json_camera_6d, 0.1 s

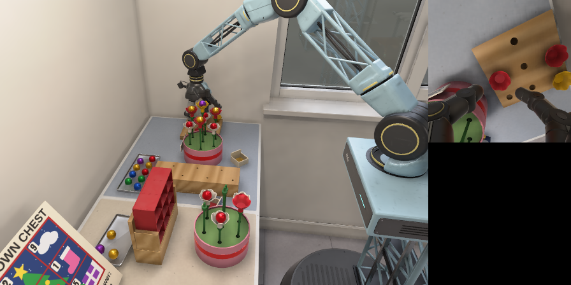R -70 -113 1414, 2 82 57, 58 -47 66, 52, tips 0 -39 176, 30 124 157, 0 36 178, -30 122 159. Base. Camera 786, 0 -84 -54
{"arm": {"position": [-0.070, -0.113, 1.414], "rotation": [-0.811, -0.321, 0.489, 0.585, -0.469, 0.662], "gripper": 0.052, "thumb": [0.000, -0.039, 0.176], "index": [0.030, 0.124, 0.157], "middle": [0.000, 0.036, 0.178], "ring": [-0.030, 0.122, 0.159]}, "base": [0.000, 0.000, 0.000]}

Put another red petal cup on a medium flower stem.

{"arm": {"position": [-0.066, -0.107, 1.420], "rotation": [-0.825, -0.309, 0.474, 0.565, -0.476, 0.674], "gripper": 0.052, "thumb": [0.000, -0.040, 0.176], "index": [0.030, 0.125, 0.157], "middle": [0.000, 0.036, 0.178], "ring": [-0.030, 0.126, 0.155]}, "base": [0.000, 0.000, 0.000]}
